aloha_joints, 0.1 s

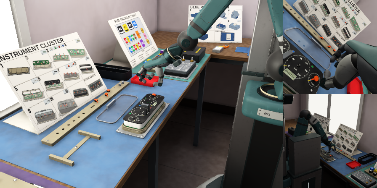R joints 86 10 135 -10 0, 111 -469 94, 1 -13 -99, 8 -99 13, 16, tips 17 26 107, 17 69 108, 7 44 75. Torso joints 506. Base. Camera 1002 -103 514, -82 -37 -43, -41 91 -1
[1.495, 0.179, 2.352, -0.168, -0.001, 0.16, 0.017, 0.026, 0.107, 0.017, 0.069, 0.108, 0.007, 0.044, 0.075, 0.506, 0.000, 0.000, 0.000]

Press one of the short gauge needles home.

[1.499, 0.192, 2.356, -0.192, -0.002, 0.19, 0.017, 0.023, 0.106, 0.018, 0.066, 0.107, 0.007, 0.044, 0.073, 0.506, 0.000, 0.000, 0.000]
